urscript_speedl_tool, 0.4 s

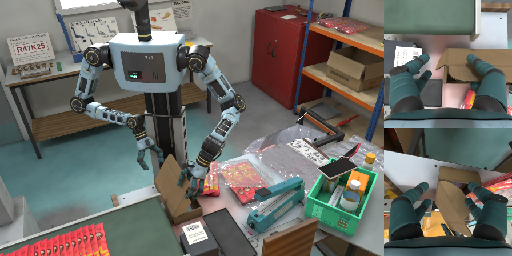R -235 1001 1193, 34 82 -46, 80 0 60, 70, tips 19 -43 131, 19 43 131, -19 43 131, -19 -43 131. L -65 943 950, -50 84 -24, -41 1 91, 67, tips 18 42 131, 19 -41 131, -19 -42 131, -19 41 131. Base. Camera 1114, -3 56 83, 100 5 0

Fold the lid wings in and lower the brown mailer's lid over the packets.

speedl(in_tool([-0.010, -0.006, 0.005, 0.00, 0.00, 0.00]), a=5) # right
rq_move(96) # right
set_thumb([0.000, 0.000, 0.000]) # right
set_index([0.000, 0.000, 0.000]) # right
set_middle([0.000, 0.000, 0.000]) # right
set_ring([0.000, 0.000, 0.000]) # right
speedl(in_tool([0.003, 0.012, 0.074, 0.00, 0.06, 0.01]), a=5) # left
rq_move(102) # left
set_thumb([0.000, 0.000, 0.000]) # left
set_index([0.000, 0.000, 0.000]) # left
set_middle([0.000, 0.000, 0.000]) # left
set_ring([0.000, 0.000, 0.000]) # left
set_base([0.000, 0.000, 0.000])
